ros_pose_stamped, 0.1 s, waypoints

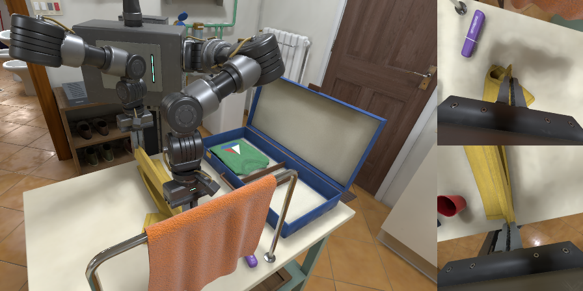R 253 31 107, 0 0 -100, 55 -83 0, 4. L 589 252 107, 15 10 -98, 55 -83 0, 6. Base. Camera 1030 282 624, -84 5 -54, 1 100 7
right_pose: {position: {x: 0.2529, y: 0.0314, z: 0.1067}, orientation: {x: 0.957, y: 0.290, z: -0.001, w: 0.002}}
right_gripper: {position: 0.0039}
left_pose: {position: {x: 0.5888, y: 0.2521, z: 0.1070}, orientation: {x: -0.953, y: -0.288, z: -0.087, w: 0.026}}
left_gripper: {position: 0.0060}
base: {forward: 0.0000, left: 0.0000, turn_left: 0.000}

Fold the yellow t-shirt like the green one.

right_pose: {position: {x: 0.2602, y: 0.0195, z: 0.0864}, orientation: {x: 0.958, y: 0.288, z: 0.003, w: 0.005}}
left_pose: {position: {x: 0.5953, y: 0.2403, z: 0.0866}, orientation: {x: -0.954, y: -0.287, z: -0.087, w: 0.022}}
left_gripper: {position: 0.0048}
base: {forward: -0.0001, left: 0.0000, turn_left: -0.001}
